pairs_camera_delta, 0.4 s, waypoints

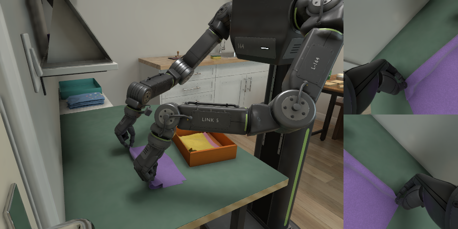R -160 115 817, 20 87 44, -88 36 -32, 0, tips 12 34 104, 14 45 105, 6 38 53, -8 36 47, -18 35 43. L -62 187 629, 20 88 44, 88 -36 32, 0, tips 15 -34 103, 15 -46 105, 5 -37 52, -8 -36 47, -18 -35 42. Base. Camera 435, -1 -93 -37

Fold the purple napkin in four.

R: position x=-5 y=+9 z=+1 rotation rx=+0.8 ry=+0.6 rz=-1.7 thumb thumb_x=+2 thumb_y=+9 thumb_z=-3 index index_x=+1 index_y=-9 index_z=-4 ring ring_x=+0 ring_y=-1 ring_z=+0 little little_x=+1 little_y=-1 little_z=+1 | L: position x=-4 y=+9 z=+1 rotation rx=+0.8 ry=+0.6 rz=-1.6 thumb thumb_x=-1 thumb_y=-8 thumb_z=-3 index index_x=+1 index_y=+9 index_z=-4 middle middle_x=+0 middle_y=+0 middle_z=+0 ring ring_x=+0 ring_y=+0 ring_z=+0 little little_x=+1 little_y=+1 little_z=+1 | base forward=+0 left=+0 turn_left=+0.0
